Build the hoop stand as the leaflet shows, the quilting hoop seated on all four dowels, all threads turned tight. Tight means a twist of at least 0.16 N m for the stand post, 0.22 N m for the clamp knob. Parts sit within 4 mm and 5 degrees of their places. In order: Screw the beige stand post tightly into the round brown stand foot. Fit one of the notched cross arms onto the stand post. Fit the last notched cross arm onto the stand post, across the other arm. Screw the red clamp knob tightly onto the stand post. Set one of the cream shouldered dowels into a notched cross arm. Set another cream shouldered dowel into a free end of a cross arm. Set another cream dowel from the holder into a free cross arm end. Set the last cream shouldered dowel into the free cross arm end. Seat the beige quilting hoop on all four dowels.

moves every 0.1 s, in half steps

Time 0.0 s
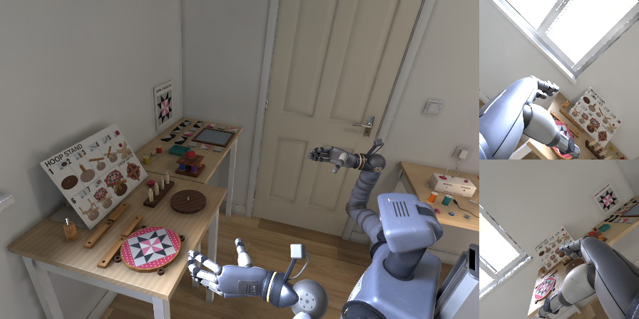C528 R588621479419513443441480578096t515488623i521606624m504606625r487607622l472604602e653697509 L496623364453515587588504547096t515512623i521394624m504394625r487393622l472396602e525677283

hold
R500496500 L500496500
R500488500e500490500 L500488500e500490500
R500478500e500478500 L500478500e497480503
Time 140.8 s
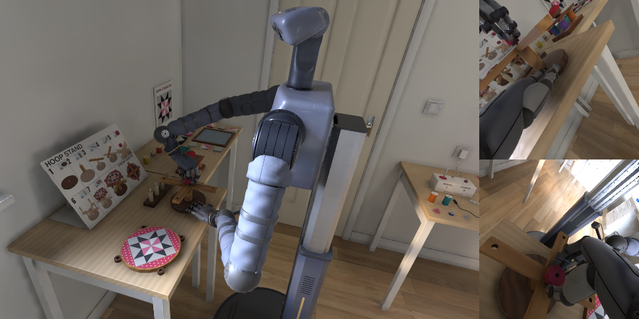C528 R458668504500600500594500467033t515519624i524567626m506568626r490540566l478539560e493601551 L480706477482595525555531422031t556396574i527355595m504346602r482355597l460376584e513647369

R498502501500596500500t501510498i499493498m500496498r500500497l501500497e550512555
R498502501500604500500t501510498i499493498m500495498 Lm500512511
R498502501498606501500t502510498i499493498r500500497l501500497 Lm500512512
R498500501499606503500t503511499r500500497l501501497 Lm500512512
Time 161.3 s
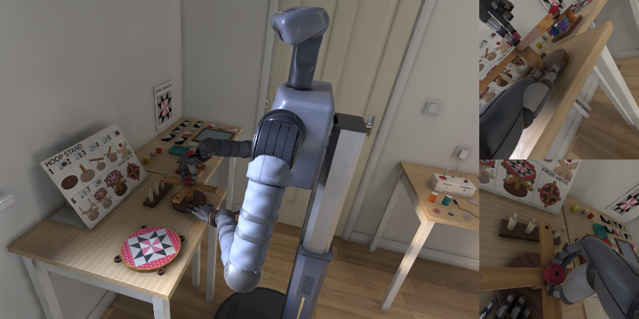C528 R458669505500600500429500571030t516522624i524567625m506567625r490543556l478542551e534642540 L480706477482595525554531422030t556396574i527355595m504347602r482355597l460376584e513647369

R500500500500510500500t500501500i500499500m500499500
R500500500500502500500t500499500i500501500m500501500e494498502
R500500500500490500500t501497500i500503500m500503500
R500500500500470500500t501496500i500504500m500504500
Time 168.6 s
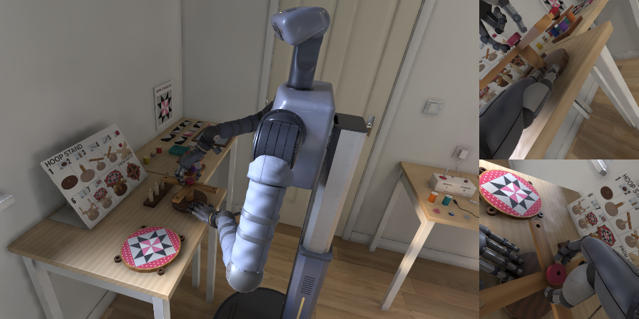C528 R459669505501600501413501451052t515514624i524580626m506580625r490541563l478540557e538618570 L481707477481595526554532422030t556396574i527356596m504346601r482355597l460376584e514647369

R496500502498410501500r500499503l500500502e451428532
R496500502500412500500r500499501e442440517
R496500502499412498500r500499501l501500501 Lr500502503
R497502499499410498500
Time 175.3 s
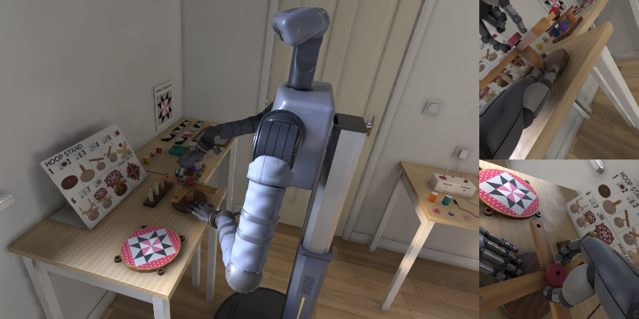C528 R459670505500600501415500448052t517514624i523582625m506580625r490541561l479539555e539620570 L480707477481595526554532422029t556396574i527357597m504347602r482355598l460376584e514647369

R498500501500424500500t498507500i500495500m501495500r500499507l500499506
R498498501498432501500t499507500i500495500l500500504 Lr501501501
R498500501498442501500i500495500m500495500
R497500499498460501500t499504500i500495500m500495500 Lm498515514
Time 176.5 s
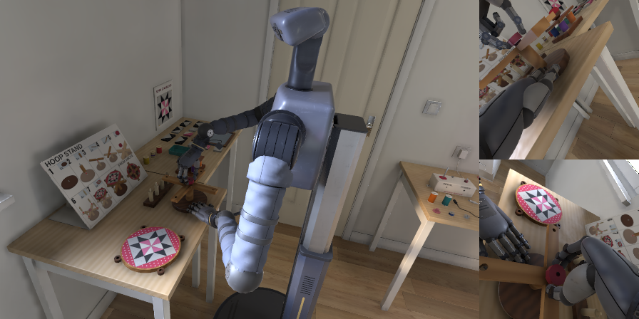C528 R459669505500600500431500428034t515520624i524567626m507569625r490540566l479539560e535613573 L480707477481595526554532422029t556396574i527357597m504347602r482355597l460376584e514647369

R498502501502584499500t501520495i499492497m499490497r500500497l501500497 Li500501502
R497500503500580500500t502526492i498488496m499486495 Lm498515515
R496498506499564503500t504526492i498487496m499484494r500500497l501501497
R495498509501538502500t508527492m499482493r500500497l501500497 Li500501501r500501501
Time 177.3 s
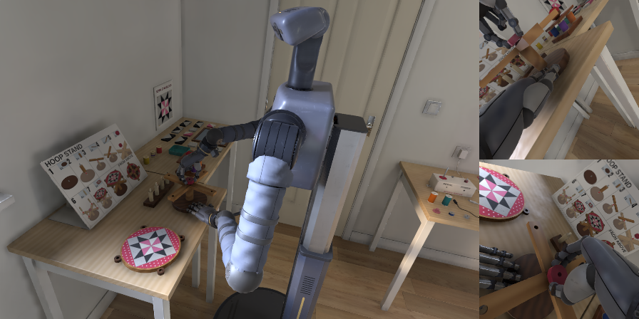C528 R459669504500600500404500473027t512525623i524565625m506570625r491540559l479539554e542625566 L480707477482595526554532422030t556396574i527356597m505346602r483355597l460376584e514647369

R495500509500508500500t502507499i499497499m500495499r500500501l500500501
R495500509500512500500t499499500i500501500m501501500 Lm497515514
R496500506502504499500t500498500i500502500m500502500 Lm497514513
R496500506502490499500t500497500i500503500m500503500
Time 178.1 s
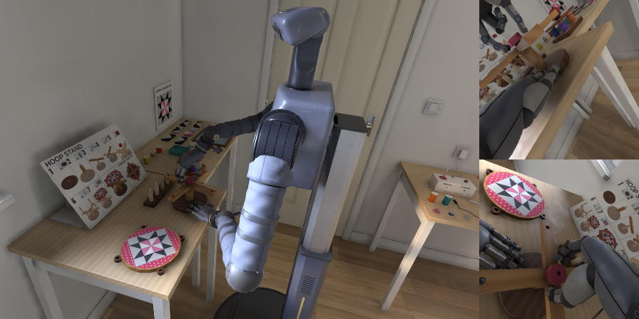C528 R459669505500600501419500441050t513515624i524580625m507580626r491541563l478539557e539619570 L480707477481595526554532422029t556396574i527357598m504347602r482355598l460376584e514647369

R496500502500426500500t502507500i499495500m500495500 Li501500498
R496498500497438499500t501507500m500494500 Li501500498
R497498499497458499500t501505500i500495500m500494500r500500501 Li501499497
R497500499498478501500t500499500i500495500 Li501498496r500500501
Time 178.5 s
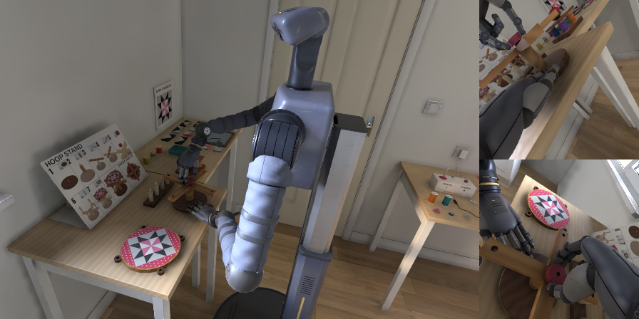C528 R459669505500600500448500415034t515522625i524571625m506571626r490540566l478539560e533613572 L480707477481595526554532422029t556396574i527357597m504347602r482355597l460376584e514647369

Ri500495500m500497500 Li501498495
R498502501500502500500i500495500m500500499 Li501497494
R498500501501506497500t500507499i500497500m500496499 Li501498495r500503503
R498500501501512497500t501519496i499492498m499490497r500500498l501500498 Li501497493r500504504
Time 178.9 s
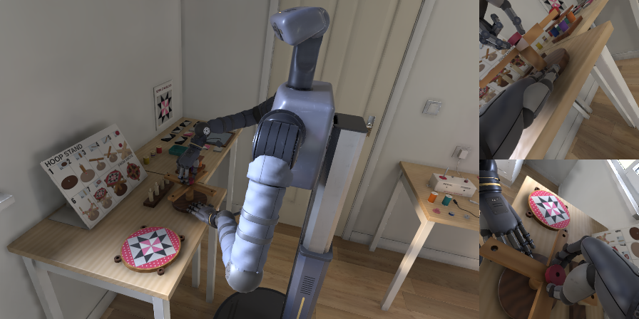C528 R458669505500600500447500415032t515522624i524568626m506569626r490540566l478539560e533613572 L480707477481595526554532422030t556396574i527355596m504346601r482355598l460376584e514647369

R498500501500528500500t502524494i498489497m499487496r500500497 Li500497494r500503503
R499502503500548500500r500500497l501500497 Li499500500r500500499
R498500501500566500500t504525493i498488496m500487495r500500497 Li499502504m498515514r500500501
R498500501500578500500t507527492i498486496m500485495r500500497l501500497 Li499504505
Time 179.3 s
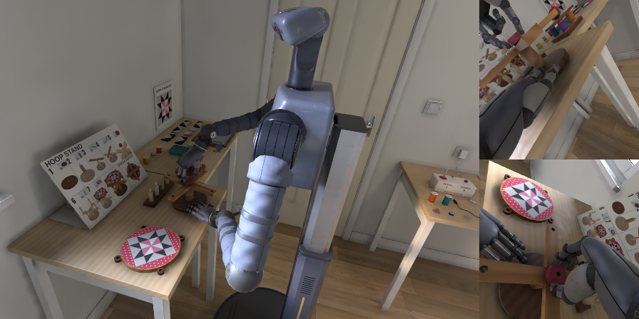C528 R459669505500600500420500441028t508524624i524566625m506568626r490540562l479539557e537616572 L480707477481595526554532422031t556396574i527354594m504346601r482354597l460376584e514647369

R498500501500574500500t511530490i498485495m500484493r500500497 Li500503504
R497500503501562502500t515531490i497486495m499483493r500500497l500500498 Lm498516515r500500499
R497500503501538502500t517531490r500501497l500500498 Lr500500499
R497498503500516500500t518531490m498482493l500500498 Li500501501
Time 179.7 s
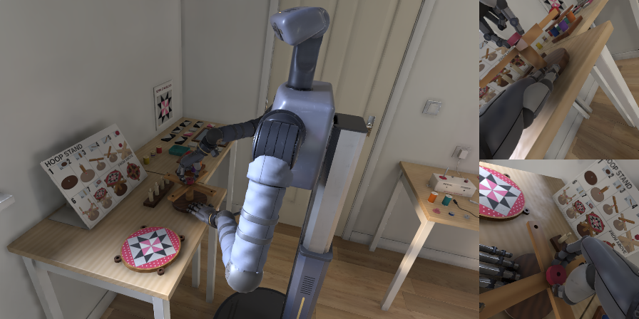C528 R459669505499600500404499472027t505525623i525565625m507568626r490540558l479540554e541623567 L480707477482595526554532422030t556396574i527356596m504346601r482354596l460376584e514647369

Rt519531489r500501498l500501498 Lr500501502
Lm498516516r500501502
R497500503500500500500t521531489i496486495r500501499l500501499 Li500502502m498517516r500501501
R498500501500484500500 Lr500500499
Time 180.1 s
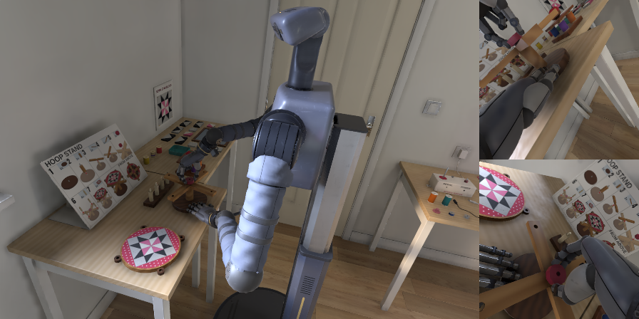C528 R458669505500600500404500472027t507525623i525566625m506568626r490541557l478541552e541623567 L480707477481595526554532422030t556396574i527356596m504346601r482354597l460376584e514647369

R498500501500468500500t516524493i497488496m499486494 Lm498516515r500501500
R498500501500476500500t504509499i499496499m500495499 Lm498517515r500501501
Rt497500499i501500500m501501500r500499500
Rt496499499i501501500m501503500 Lm499517515r500500501
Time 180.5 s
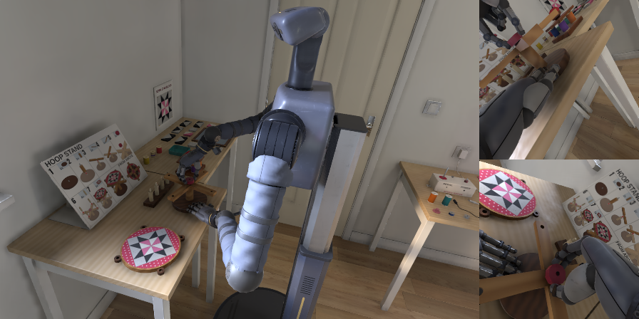C528 R458669505500600500410500457030t508523624i525568625m506569626r490541557l478541552e540620570 L480707477481595526554532422030t556396574i527357597m504347602r482355597l460376584e514647369

Rt497497499i500502500m500504500
R498500501500500500500t499496500i500503500m500504500
Rt504489501i499511500m500511500r500499502l501498502
Rt506492501m500508500r500501505l501498506 Lr500500499
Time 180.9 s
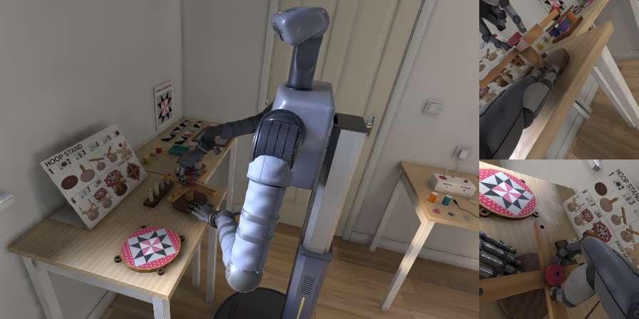C528 R458669505500600500410500457046t509516624i525575625m506578626r491540558l479540553e540620570 L480707477481595526554532422030t556396574i527357597m504347602r482355597l460376584e514647369

Rt506495501i499507500r500500505l500499505 Li500501502
Rt504499500l500500503 Lr500501500
R498498501t503500500m500500499r500500502l500500502 Lr500500501
R499478503500502500500r500500502 Li500501501r500500501
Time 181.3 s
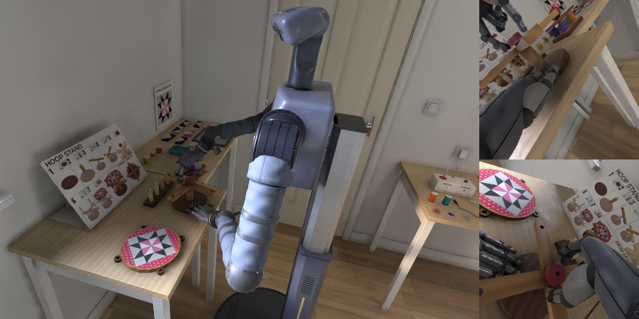C528 R459669505500600500410500457051t514514624i524579625m506580625r491540563l479539558e540620570 L480707477481595526554532422030t556396574i527356597m504347602r482354597l460376584e514647369

R501460506500508500500l500500502
R505468517500520500500r499500502
R511488526499532498500r499500502 Li500501500r500500499
R514500531499536498500r500500502
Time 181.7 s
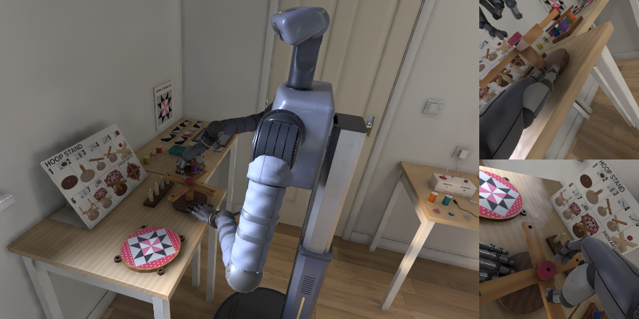C528 R460663508500600500405500470051t515514624i524579625m506580625r490540565l478539559e542619571 L480707477481595526554532422030t556396574i527356597m505347602r482355597l460376584e514647369

R513502534500538500500 Li500502501r500501500
R513502534502538499500 Li500502502r500500501
R514504531502538499500 Li500502503r500500501
R512504532500538500500
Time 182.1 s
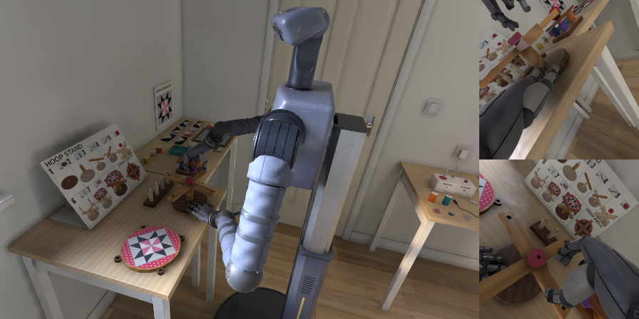C528 R463663515500600500400500498051t515514624i524579625m506580625r490540566l478539559e547620571 L480707477481595526554532422029t556396574i527357597m505347602r482354597l460376584e514647369

R512504532500538500500
R513502534500538500500 Li500501502
R512504532500538500500
R512506532502536499500 Li500501501m498516515
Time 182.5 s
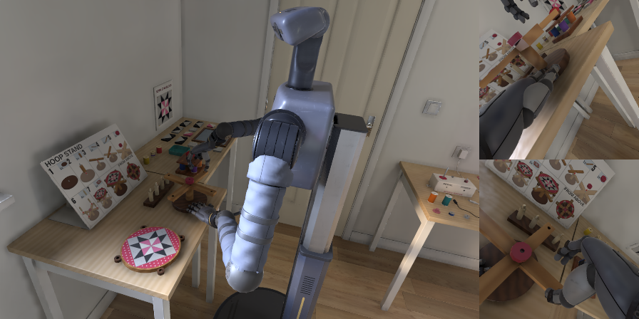C528 R466664523499600500404499529051t515514624i524579625m506580625r490540566l478539559e551622570 L480707477481595526554532422030t556396574i527356597m504347602r482355597l460376584e514647369

R511510530501536497500 Li499503503
R509522525500528500500
R505540515500518500500 Li500501501
R501548508 Li500501501
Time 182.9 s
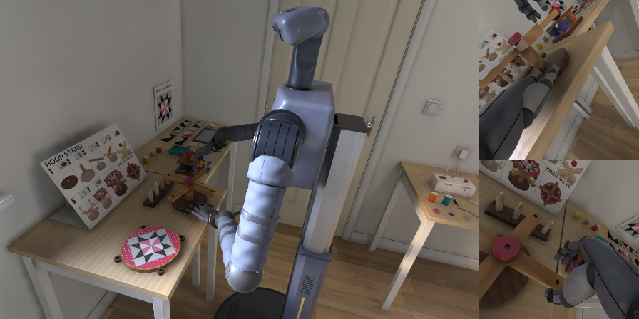C528 R468670528500600500411500546051t515514624i524579625m506580625r490540566l478539559e554625567 L480707477481595526554532422030t556396574i527356597m504346602r482355597l460376584e514647369

R499546503 Lm498517515
R493528503
R486510504
R485502506 Li500502501
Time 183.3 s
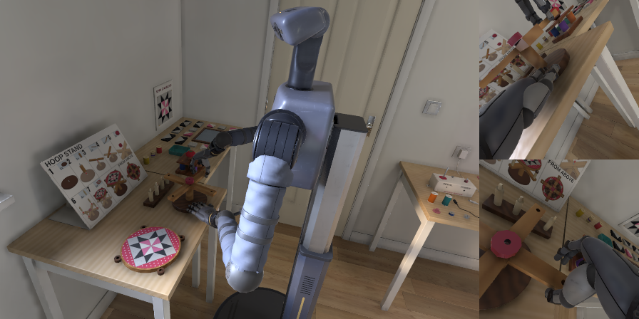C528 R467675528500600500411500546051t515513624i524579625m506580625r490540566l478539559e554626566 L480707477481595526554532422030t556396574i527356597m504347602r482355597l460376584e514647369

R487500506
R491500504
R493500503 Li500502502
Rt500502500
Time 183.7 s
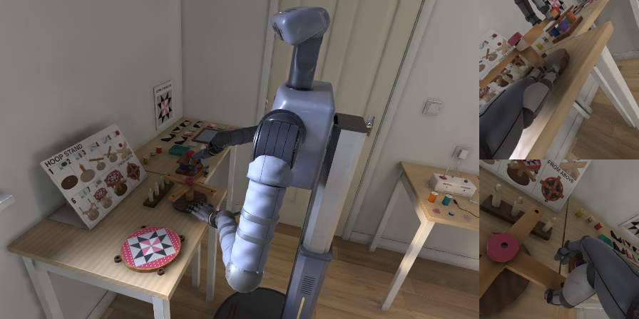C528 R466675529500600500411500546054t515511624i524579625m506580625r490540566l478539559e553627566 L480707477481595526554532422029t556396574i527357597m504347602r482355597l460376584e514647369

Rt501503500
Rt501504500
Rt501505500 Li500501502
hold
R494500502t500506500 Li500502503
R491500504 Li500501502m499516515
R489500505t500506500
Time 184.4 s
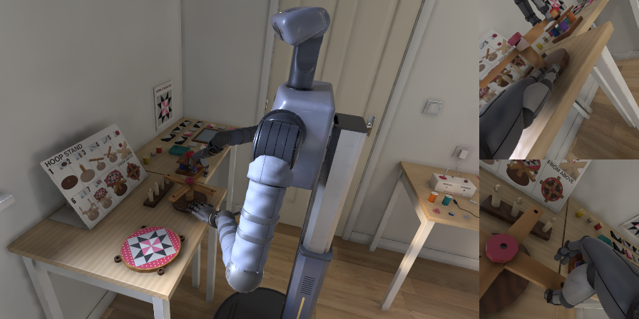C528 R465675529500600500411500546053t515512624i524579625m506580625r490540566l478539559e553626566 L480707477481595526554532422029t556396574i527357597m504347602r482355597l460376584e514647369

R489502505t501507500 Li500501501
Li500500501
hold
Li500501501
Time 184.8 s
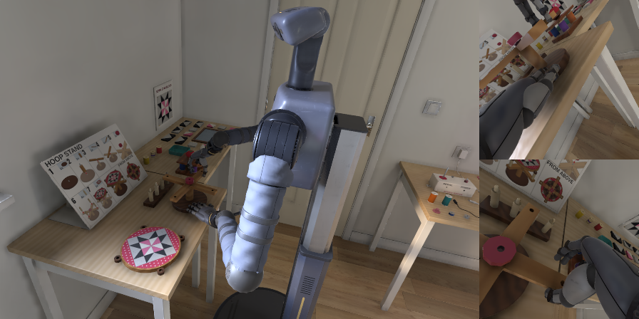C528 R464675530500600500411500546052t515513625i524579625m506580625r490540566l478539559e553627566 L480707477481595526554532422030t556396574i527356596m504346602r482355597l460376584e514647369

Rt501506499 Li501500500
R496500500 Lm499517516
R499496498 Li500501501
R503490497 Li500502502
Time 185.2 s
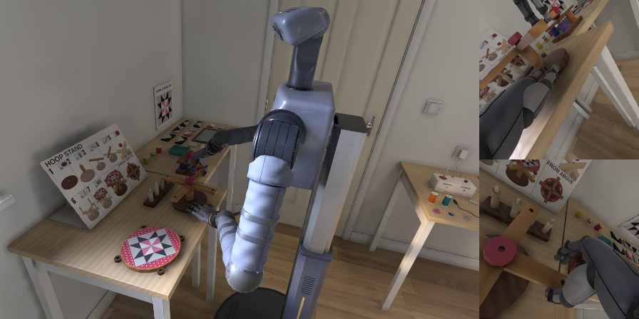C528 R465674530500600500411500546050t515515624i524579625m506580625r490540566l478539559e553627566 L480707477481595526554532422030t556396574i527356596m504346602r482355597l460376584e514647369

R504478498t501505500e495490509 Lm499517515
R502466499 Lm499516515
R498460501t501502500 Lm499517515
R498462501t500497500
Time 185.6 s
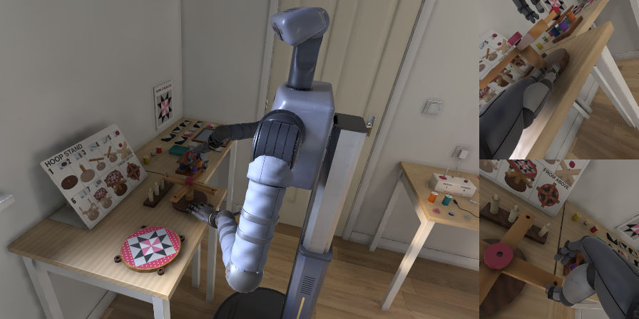C528 R465667529499600500411499546046t516519624i524579625m506580625r490540566l478539559e552624568 L480707477481595526554532422030t556396574i527356597m505347602r482355597l460376584e514647369

R498476501t499495500 Li499502502
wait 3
Lm498517515
hold
R497502499
Li500501501
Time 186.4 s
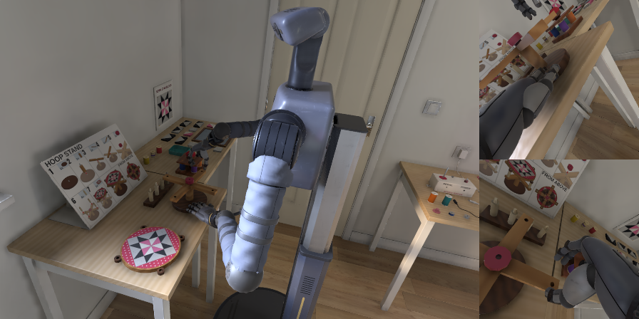C528 R465665529500600500411500546051t515514624i524579625m506580625r490540566l478539559e551624568 L480707477481595526554532422029t556396574i527357597m504347602r482355597l460376584e514647369

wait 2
Rt500499500i499502500m500499500
Rt500493501i498508501m499490497 Li499501502
Rt500484501i495517501m499471479
Rt500478500i494521499m500466460
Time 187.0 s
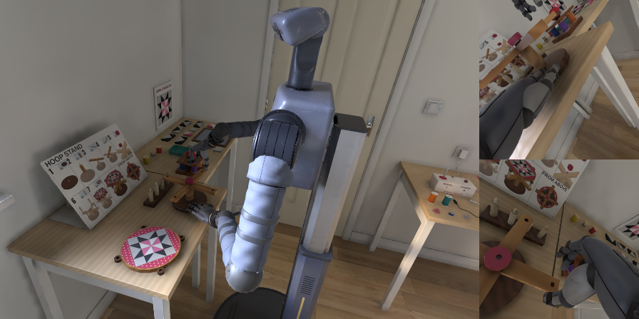C528 R465665529500600500411500546058t515503625i521593627m506558611r490540566l478539559e551624568 L480707477481595526554532422030t556396574i526356597m504347602r482355597l460376584e514647369

Rt500481498i493517497m500479461 Li500500501
Ri496508497m500493473 Lm499516515
Ri498503499m501497491 Li500501501
Rm501499494 Li500502502
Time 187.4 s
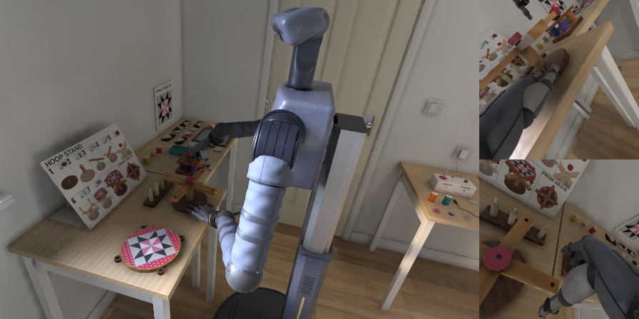C528 R465665529500600500411500546070t515488623i515603625m506544577r490540566l478539559e551624568 L480707477481595526554532422030t556396574i526356597m504347602r482355597l460376584e514647369

Li500501500
R484502494500496500500t500508501i499491501
R458506483500488500500t500511501i500488501 Lm499516514
R432508473500480500500t500514501i500489501 Li501500499
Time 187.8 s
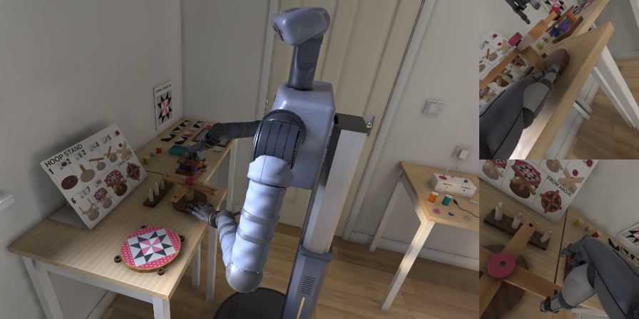C528 R460665527500600500408500540056t515497624i515593627m507543574r490540566l478539559e548625567 L480707477481595526554532422029t556396574i526357598m504347602r482355597l460376584e514647369

R414512463500474500500t500512500i500494499 Li501500499
R405512458500470500500t500512500i500492499 Li501500499
R403512457500470500500t500513500i500491500 Li501500498
R404512459500470500500t500512500i500490500 Li501500498
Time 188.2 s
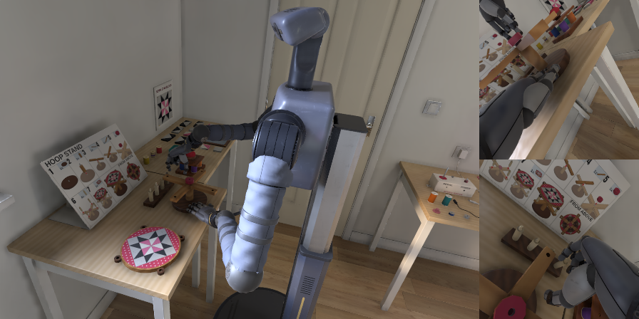C528 R440668518500600500402500520036t515513624i515583626m507543574r490540566l478539559e533628560 L480707477481595526554532422029t556396574i527357598m505347602r482355597l460376584e514647369

R404512459500470500500t500511500i500489500e420492467 Li501499496m499515514
R409510461500472500500t500509500i500488500 Li501498495
R422510466499476503500t500508500i500487500 Li500497494
R447508477499482503500t500509500i500494500 Li500500499
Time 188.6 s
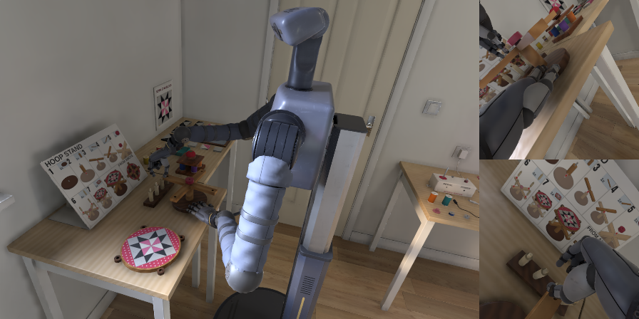C528 R422670510500600500400500501017t515524625i515568626m507543574r490540566l478539559e517626553 L480707477481595526554532422031t556396574i527354592m505346601r482354597l460376584e514647369

R476504491t500503500i500494500 Li499502503
Rt500504500 Lm498516515
R501502502t501503499i501494499 Li499502504
Rt501514496i502485495m500500498r500500498l501500498 Lm498517515
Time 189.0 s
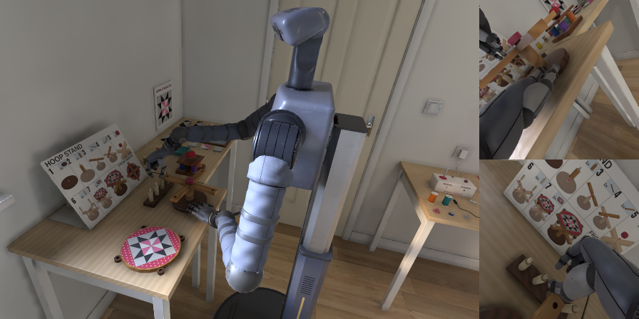C528 R421670510500600500400500499008t515530624i516562625m507543574r490540566l478539559e515626551 L480707477481595526554532422030t556396574i527356596m504346601r482354597l460376584e514647369

Rt500501500i500500499m499500500r499500500l501500500 Li500501502
R498506501i499505501 Li500500501
R497524499r500500501l500500501
R497544499
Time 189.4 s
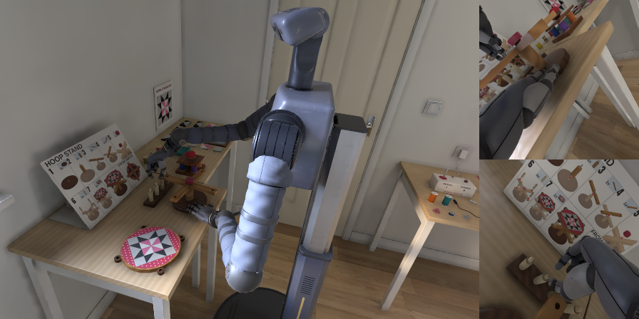C528 R421672510500600500400500499008t515530624i515563625m506544574r490540566l479539559e515627551 L480707477481595526554532422030t556396574i527356596m504346601r482354597l460376584e514647369

R496548500
R496538500
R498522501
hold
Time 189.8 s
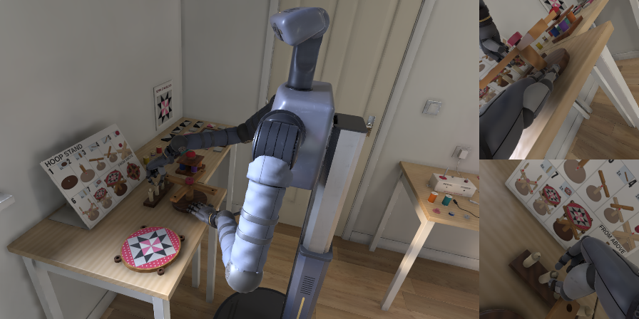C528 R420680510500600500400500499009t515530624i515563625m506544574r490540566l479539559e516629549 L480707477481595526554532422030t556396574i527356596m504347602r482354597l460376584e514647369

Li501501500m498517515
Rt500505500i500497500
Ri500496500 Li501501500
Rt500505500i500496500 Li501500499m498517515
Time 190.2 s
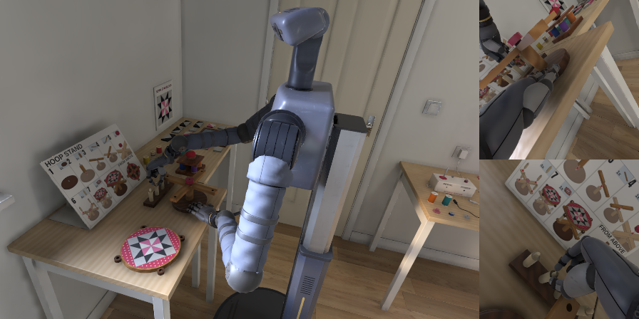C528 R421680510499600500400499499003t515534624i516560625m506543574r490540566l479539559e516629549 L480707477481595526554532422029t556396574i527357598m504347602r482355597l460376584e514647369

Rt500505500i501496500
Rt500504500i501496500 Li500500498
Rt500504500i501496500 Li500500498
Rt500502499i500498499 Li500499497
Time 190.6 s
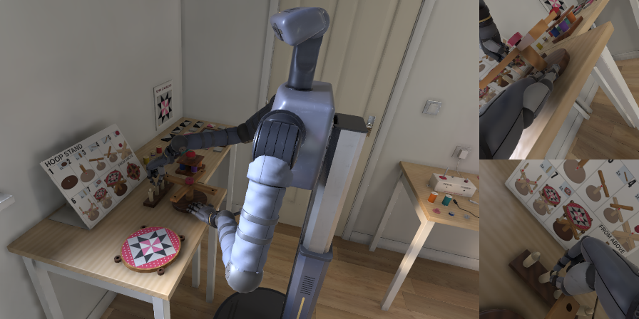C528 R421680510499600500400499499000t515537625i516558626m506543574r490540566l479539559e516629549 L480707477481595526554532422029t556396574i527357598m504347602r482355597l460376584e514647369

Rt501507497i501494497m501500498r500500497l500501498 Li501498496
Rm501500497l501500497 Li501498495m499516515
Rt501507498i501493498m500500497r500500497l501500497 Li501497494
Rm500500497r500500497l501500498 Li501497494
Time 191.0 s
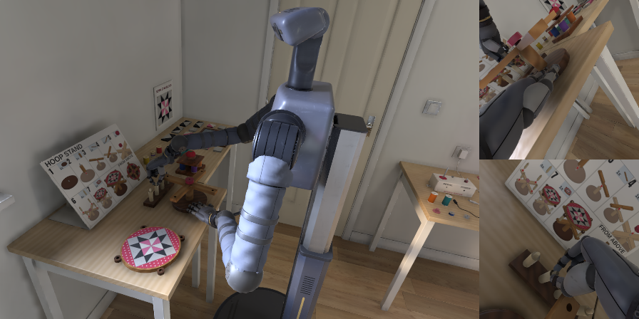C528 R421680510499600500400499499000t515538624i516557625m506544571r490540563l479539556e516629549 L480707477481595526554532422030t556396574i527355596m504346602r482355597l460376584e514647369

Rm500500497r500500497l500500498 Li501496493
Rm500500497r500500497l500500498 Li500497496m498517516
R500496500 Li500499499
R500476500500498500500m500500497r500501498l500501498
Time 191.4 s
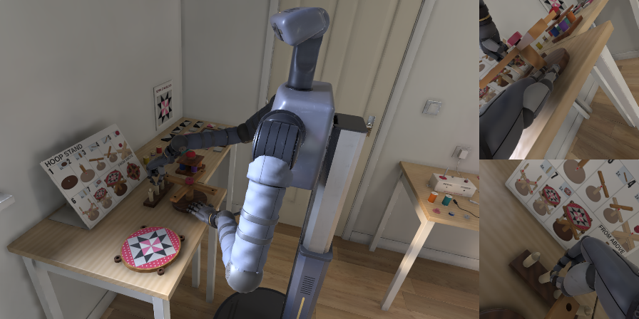C528 R421679510500600500400500499000t515537624i516557625m506544568r490540560l479539554e516629549 L480707477481595526554532422031t556396574i527354594m504346601r482354597l460376584e514647369

R504452498500496500500 Li500501501
R520432496499484498500
R536422493499472498500m500501498r499501499l500501499 Li500501501
R546414491500466500500e513460551 Li500502502r500501500
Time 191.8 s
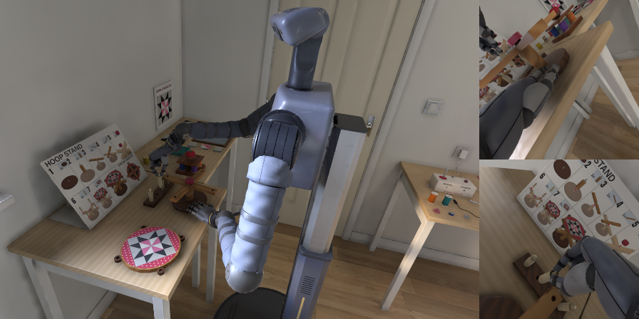C528 R426664509499600500401499485000t515537624i516557625m506544565r490541558l478541552e517625555 L480707477481595526554532422031t556396574i527355595m504346601r482354597l460376584e514647369

R552416488500464500500e513458551
R557424486499462498500 Lr500501501
R563438484499462498500
R571452482499462498500
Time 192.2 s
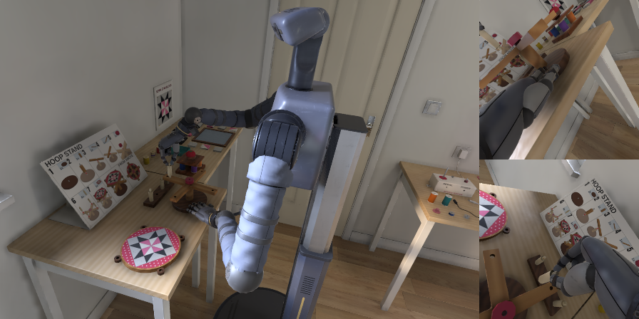C528 R439649505499600500409499459000t515537624i516557625m506545564r490542558l478541552e521617565 L480707477481595526554532422030t556396574i527356596m504346602r482355597l460376584e514647369

R582468482499464498500 Li499501501
R590484481499464498500
R595496478499462498500
R598504475499462498500 Li500501502
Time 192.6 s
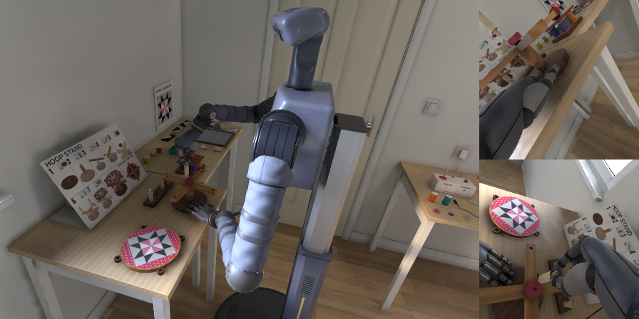C528 R458645501499600500423499436000t515537624i516557625m506545564r490542558l478541552e530613572 L480707477481595526554532422030t556396574i527356596m504346602r482355597l460376584e514647369

R598510475499462498500
R594520476499462498500
R589528479499464498500
R579532481499468498500 Li500502502r500501501
